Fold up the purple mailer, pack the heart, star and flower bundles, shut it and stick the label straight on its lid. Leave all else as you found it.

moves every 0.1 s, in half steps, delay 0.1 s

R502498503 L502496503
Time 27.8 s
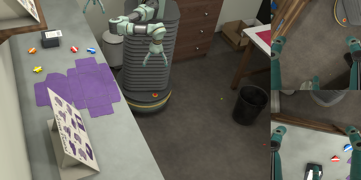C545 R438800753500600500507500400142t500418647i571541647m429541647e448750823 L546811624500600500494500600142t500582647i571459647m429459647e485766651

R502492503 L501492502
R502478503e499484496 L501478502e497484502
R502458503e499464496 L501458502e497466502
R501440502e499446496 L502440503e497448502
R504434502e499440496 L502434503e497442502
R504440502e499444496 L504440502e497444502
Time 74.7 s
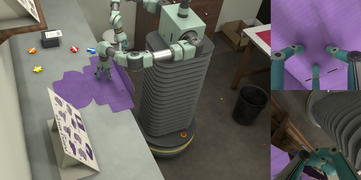C545 R497836676528594479577465446089t500530598i488493617m400554626e485764756 L466846620500600500407500463057t500536646i533481645m469482645e514770571

Rt500499504m502501501
Li500500501
Rt500498503
Rt500498502
hold
R498498497
Rt500499504
Lm497499501
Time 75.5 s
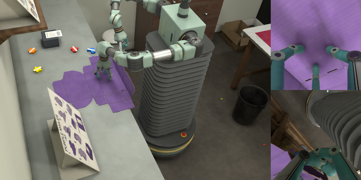C545 R497835676529593479577464446088t500529597i488493617m403556627e486764757 L466846620500600500407500463057t500536646i533481645m469482645e514770571

Rt500499505
Rt500499505
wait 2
R491488481493474510500t500483525i518511519m540477522e489486481 L503500498
R479478464486450518500t500448544i547528529m557467521e478480466 L508486494
R468470449480428527500t500426544i553532527m545474516e470470452 L535482477
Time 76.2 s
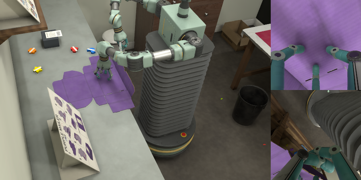C545 R496834675528594479580465451069t500525609i494494626m419547640e485764756 L466846620500600500407500463057t500536646i533481646m469482645e514770571

R466464443478420531500t500435528i545529513m521487502 L568482458
R468462442476416532500t500463508 L598484444t500502500i501499500m498498500
R469462441475416533500t500482500m500500499 L613490435
R468462442475416533500 L617494433m499499500
R463464443475416533500t500493499 L612498436
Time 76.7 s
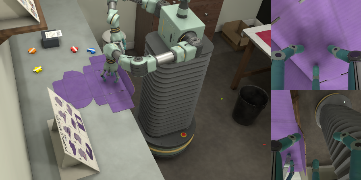C545 R489828665521595478598479503090t500450647i547527647m452527647e480758747 L479844611499600500407499463063t500540647i534480646m465480646e520767558

R463464443475414533500 L582514453
R462464441475414533500 L550528471500500500500
R463464443475414533500e486476461 L525530487495500511500
R457466445474418532500 L515520497489500523500
R429480450470434524500 L514518499485500533500i501500501
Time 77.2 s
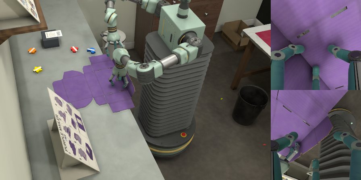C545 R481821653514595471579507561094t500445647i548527647m452528647e477753739 L491846604495600498407494463064t500540646i534480645m465480646e528768546

R397496456465454513500 L512518499484500536500m501500501
R359514462461474501500 L509516499488500528500
R334526470457488492500 Li502499502m501499502
R325532474457496489500 Li502498502
R329536479458500486500 L502514496i503498502m502498501
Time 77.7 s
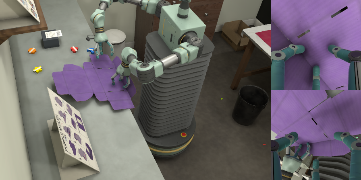C545 R456823645520586452565525572094t500445647i548527647m452528647e475762736 L492846604477597492410476465063t500541646i533481646m465481646e528768546

R355552481465500489500
R393580486473500493500 Lt500499501
R439582480482500496500 Li503497502m502498501
R478560469
R504530458 Lt500499500i504497502m502498501
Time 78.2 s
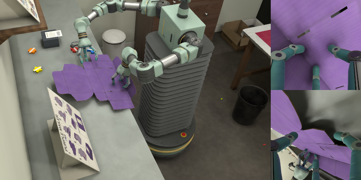C545 R437834642525575439567533567094t500445647i548527647m452528647e472774727 L492846604477597491410475464063t500540647i533481646m465481647e528767546

R515508449498502501500 Lt500499500
R517500458 L501516494503500490500
R513494473 L498514494508500477500m502498500
R508482484 L497514492513500463500i505497501m502497500
R507468485 L495514494517500455500
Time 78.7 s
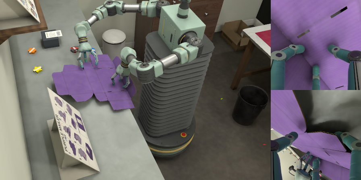C545 R438836635525574438567534566094t500445647i548528647m452528647e472777722 L492846604482598493409481464063t500540647i533481647m465480647e528767546

R512450472 L498514494515500459500
R520438453 L501514494512500472500i506497501
R531440430
R536452414i498499500
R541478403i497498499
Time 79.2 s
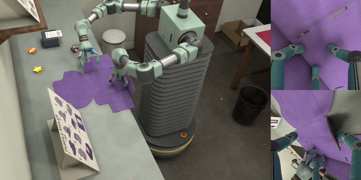C545 R441827628524574437567534566096t500445647i550529647m452528647e471773720 L491846604501600501407501463063t500539646i534480646m465479647e527768547

R543506399e492502424 Lm502499500
R540536409i496498499 Lt500501500i506497501
R534562424 Li507497501
hold
R508518487
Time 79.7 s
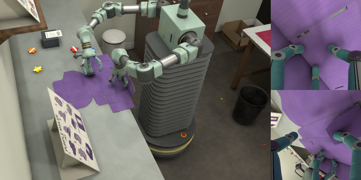C545 R448831611525574438567533566093t500445647i547527646m452528647e469774708 L491846604501600501407501463063t500540646i534480646m465480646e527768547

R496478515i499500501
R489454533i500500501 Lm502499501
R485452543i501500501 Lt500501501
R482462553i502501501 Li508497502
R477474561 Li507497502
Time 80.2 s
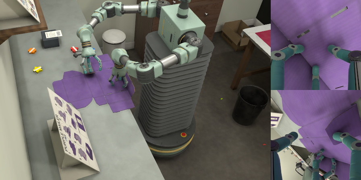C545 R446828614524574437567534566093t500445647i546527647m452528647e469773709 L491846604501600501407501463064t500540646i535480646m466480647e527768547

R477482566i501501500 Lm502499500
R480486557
R487492537
hold
hold
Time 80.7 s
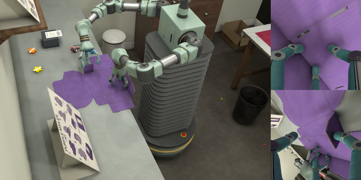C545 R442825625524574437567534566094t500445647i547528647m452528647e470771717 L491846604501600501407501463064t500540646i535480647m466480647e527768547

hold
Li506497502
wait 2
R504498499 Lm501500500
Li505497501
hold
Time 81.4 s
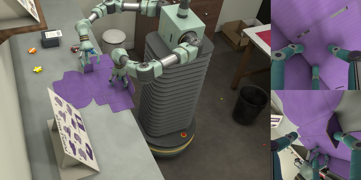C545 R442825625524574437567534566094t500445647i547528647m452528647e470771718 L491846604501600500407501463064t500540647i535480647m466480647e527768547

hold
R508498504
R533498535 Lt500501501
R562500571
R585502604
R599504619 Lt500501501i505498501
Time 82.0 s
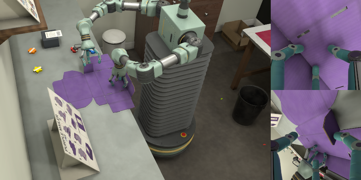C545 R445825629524574438567534566094t500445647i547528647m452528647e471771723 L491846604501600501407501463064t500540647i535480647m466480647e527768547

R605506624
R610506620
R621512602
R636518582e563500600
R647524563e561504587
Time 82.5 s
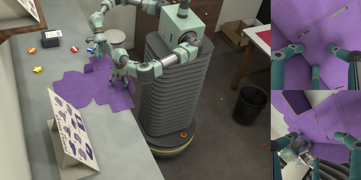C545 R467827653524574437567534566094t500445647i547528647m452528647e484771754 L491846604501600500407501463064t500540647i535480647m466480647e527768547

R646524547e553504570 Lm500499500
R615522508e523510528
R573514467e488508484
R512496449
R466480446 Li504497501
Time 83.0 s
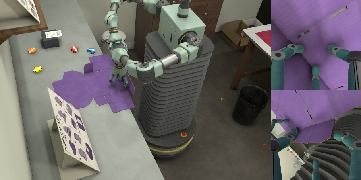C545 R488831658524574437567534566094t500445647i547528647m452528647e490771762 L491846604501600500407501463064t500540647i535480647m466480647e527768547

R438466446
R434460437 Lm499500500
R450462420 Li504498501
R469468406i500498500
R496478396i500497500 Lt500501500
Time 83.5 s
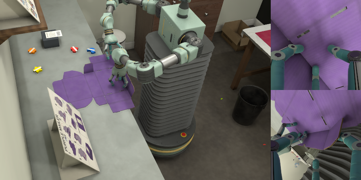C545 R479827648525574438567533566095t500445647i548530647m452528647e482770751 L491846604501600500407501463064t500540647i535480647m466480646e527768547

R521488396
R546498407500510500500i499496500
R558502426498516501500e476492440
R528500470500508500500
R486494518498494501500i497499500 Lm500500501
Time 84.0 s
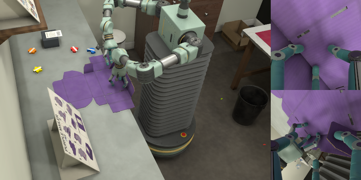C545 R482825630523575437569533564095t500445647i549527647m452528647e475769736 L491846604501600500407501464064t500540646i535480646m465480646e527768547

R457494566 Lt500501501
R453498599 Li504498502
R464502617i499501500
R472504624i500502500
R476506626500498500500 Lm499500500
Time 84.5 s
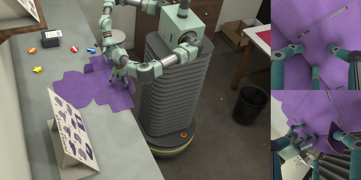C545 R477825640524574437568534565093t500445647i547526647m452528647e479768745 L491846604501600501407501464064t500540647i535480647m466480647e527768547

R478506620i501501500
R485504588
R492502553
Lt500500501
hold
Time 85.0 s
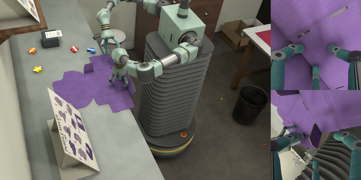C545 R473826660524574437567534566094t500445647i547527647m452528647e488769760 L491846604501600500407501463064t500540647i535480647m466480647e527768547

Li503498501
hold
R500500503
R492516530
R483534562
R476552589 Lt500501500
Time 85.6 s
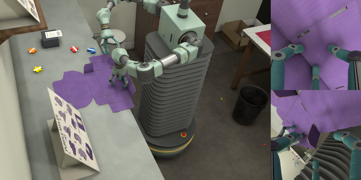C545 R473826662524574437567534566094t500445647i547527647m452528647e489769761 L491845604501600500407501464064t500540647i535480647m465480647e527768547

R472562597
R479574570e519516519
R490582530e499526496
R504566475e477522472
R517532435 Li503498500
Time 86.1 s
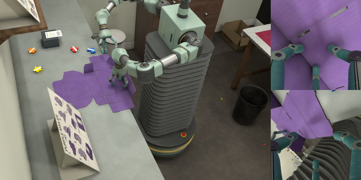C545 R468840676525574437567534566094t500445647i547527647m452528647e494774766 L491846604501600500407501463064t500540646i535480647m465481646e527768547

R519472431506500501500
R516418447510500503500 Lt500500501
R514380455515500507500 Li503498501m499499501
R517368448519500509500
R523372429521500509500
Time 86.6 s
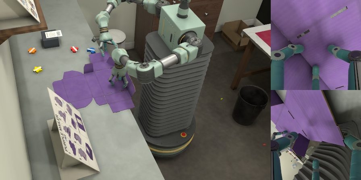C545 R471832666523577441567532568095t500445647i548528646m452528647e489768761 L491846604501600501407501464064t500540647i535480646m465480646e528768546

R527384408524500510500
R529400390524500510500
R528418376525500511500i498498500e432422366
R531442369525500511500e437424348
R528462376524500510500i497497500
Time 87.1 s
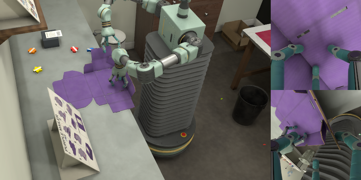C545 R475813649518587454565525572095t500445647i549529647m452528647e478754741 L491846604501600501407501463064t500540647i535480646m465480647e528768546

R517484428514500505500 Li502499501
R500498490503500500500 Lt500501500m499500500
R487506544493500497500
R479512570488500497500
R479522577488500497500
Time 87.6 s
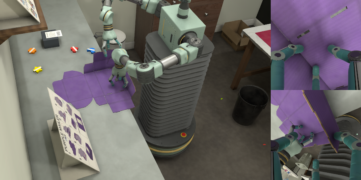C545 R477810639516590460564521574094t500445647i547527646m452528647e475751733 L491846604501600501407501464064t500540646i535480646m465480647e527768547

R479534577488500497500
R480542574489500495500 Lt500500501
R480544574489500495500 Li502499502
R478538575
R475530578499500498500i500501500 Lm500499501
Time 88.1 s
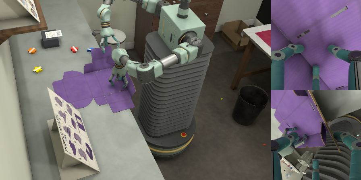C545 R472816654519586452565526572093t500445647i547526647m452528647e481758749 L491846604501600501407501464064t500540646i535480646m465480646e527768547

R472522580503500500500
R471518576507500503500i501501500
R478512555
R489506533
hold
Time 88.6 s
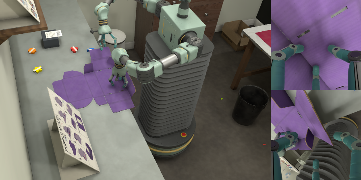C545 R467822669519586453565525572094t500445647i547527647m452528647e488761759 L491845604501600500407501463064t500540647i535480647m465480647e527768547

hold
Li502498500
Lm500499500
R502496499503502500500t500504500i496498500m503498500 L505510496t500504500i506496500m497497500
R499488498518512504500t500511500i489494500m510494500e488472479 L499484496500500500500t500514500i514492500m488492500
R497480500535524507500t500511500e477452462 L492456486498502501500t500520500i519489500m483489500
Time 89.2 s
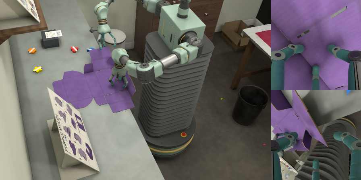C545 R466822670518587454565525572093t500445647i547527647m453527647e488761760 L491846604501600501407501464064t500540647i535480646m465480647e527768547

R494472499550532511500t500511500i491494500m510494500e468438446 L480442455500510503500t500521500i519489499m482489499
R496466501557538513500t500504499i494497499m506497499e463430428 L470438421501522504500t500506499i505497499m494497499
R494466502559540514500t500515497i481489495m519489495 L465450394504530505500t500498500i497502500m501501500
R496466495559540514500t500505499i495497499m506497499 L462460387510534507500t500495500m504503500
R508474470549536509500t500513497i486492496m515491496 L458468395523534515500
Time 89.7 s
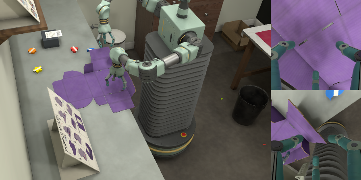C545 R465818671507597477577510563061t500460646i532519646m467519646e483751751 L487838595500600501404500471102t500558646i552470646m450470646e531761542

R521482438535532507500t500494501i509505502m492504502 L456474406538532525500i498501500
R537492404521526505500i508505502 L452480414548530532500
R547498381510522503500t500492502 L453482418553530536500
R554500370504520502500t500497501m495503501 L451482419554530537500
R557504367500520500500 L451482419556530536500
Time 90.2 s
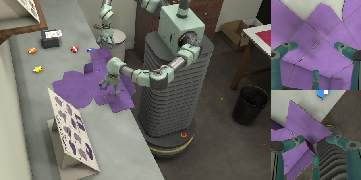C545 R468815660500600500588500547061t500461646i533519646m467519646e475743730 L478833578488596524401490491095t500556646i548472647m452472646e545765529

R556514373500518500500 L450484420556528536500
R555532381499514498500 L451484426553526536500
R551560396 L464488447540520528500
R545580413 L479492471
R532570442498502501500 L493494490510506510500
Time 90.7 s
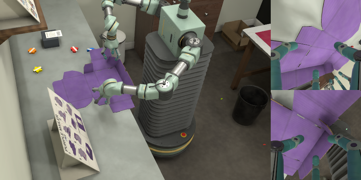C545 R478819637500600501593500538063t500460647i534520646m466520647e471746705 L468830564477578558404471502095t500556646i548472647m452472646e552776525

R520544470
L501496502
hold
hold
hold
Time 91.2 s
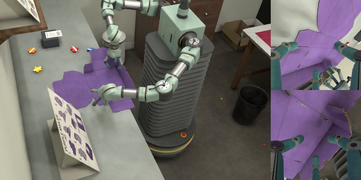C545 R482828629500600500593500537063t500460647i534520646m466520647e470752696 L467829563475574562406466503095t500556646i548472647m452472646e552778526

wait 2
R501498504
R499498506 L502496506
hold
R501498504
hold
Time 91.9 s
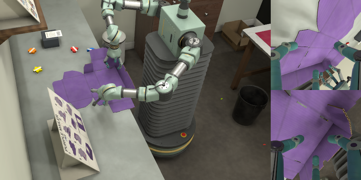C545 R481829629500600500593500537063t500460647i534520646m466520647e470752697 L467830563475574562406466503095t500556646i548472647m452472646e552778526

hold
R502526503 L502524503
R501556504 L504546505
R501582504 L504548505
R501590504
R501584504
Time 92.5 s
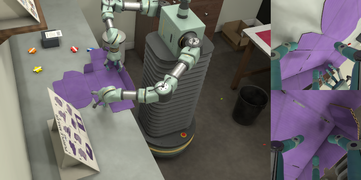C545 R481838629500600500593500537063t500460647i534520646m466520647e469759696 L467836563476574563406467503095t500556646i548472647m452472646e551781527

R504570505498500501500e498546494
R504546505494500512500 L502498503
R506526505489500525500
R507520507486500535500
R507520507485500538500 L498500504
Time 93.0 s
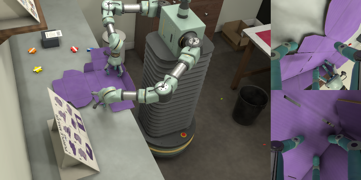C545 R482846630493600497593508537063t500461646i535520646m466520646e469763695 L467836563475574562406466503095t500556646i548472647m452472646e551781527

R505518504488500528500i500500501 L493500517
R502516503493500517500 L486498532
Ri500500502 L481496546
R497514502500500500500t500499501m499500502 L481496549
R494514502505500486500 L486494535
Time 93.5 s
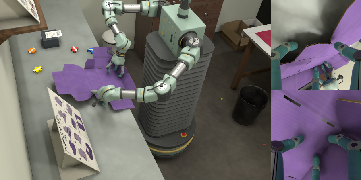C545 R482846630477597491590525535063t500460646i535520646m466520646e469762695 L465836569475574562406466503095t500556646i548472647m452472646e549782528

R493514500512500472500 L492490523
R490514500516500461500m498500501 L495476516
R490514500517500455500 L491460519
R493514500514500465500 L486446535
R497516502508500477500m498500501 L478438555
